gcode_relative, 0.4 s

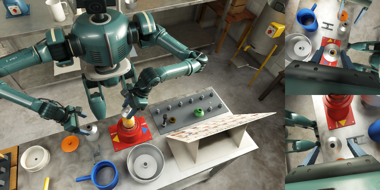R 347 -201 120, 1 49 -87, 100 0 0, 92. L 409 -1 229, 0 -49 -87, -100 0 0, 54. Base. Camera 844 -93 926, -57 21 -80, 35 94 1

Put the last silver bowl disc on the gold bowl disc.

T2 G91 G1 X-1.0 Y0.7 Z-33.9 A0.0 B0.0 C0.0 S44.0
